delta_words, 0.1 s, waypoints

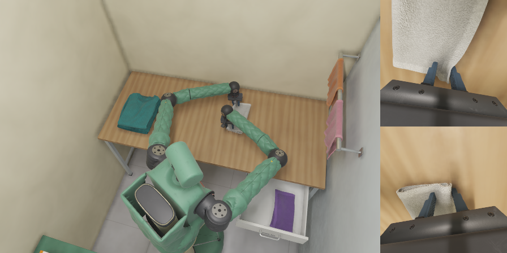R 128 1860 1162, 11 99 -3, -95 11 28, 39. L 197 1860 1375, 12 99 -4, -95 13 28, 31. Base. Camera 2698, -8 84 54, 100 10 0

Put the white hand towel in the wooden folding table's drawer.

R right 4 down 2 near 1 tipleft 1 close 8 L right 3 down 2 near 1 tipaway 1 close 6 B500500500
